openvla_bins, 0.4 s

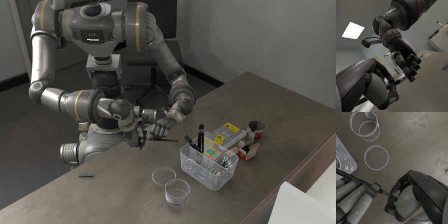R -88 105 1267, 49 9 87, -23 97 3, 0, tips 14 31 89, 16 45 91, 6 37 53, -9 36 47, -18 35 42. L -55 111 1243, -42 91 -5, 39 23 89, 0, tips 14 -31 90, 16 -46 91, 5 -38 53, -9 -36 47, -18 -35 43. Camera 1696, 2 -81 -59

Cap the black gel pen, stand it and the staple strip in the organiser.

129 128 128 125 131 122 2 128 128 128 128 128 128 128 128 128 128 128 128 128 128 128 128 128 128 128 128 128 0 128 128 128 128 128 128 128 128 128 128 128 128 128 128 128
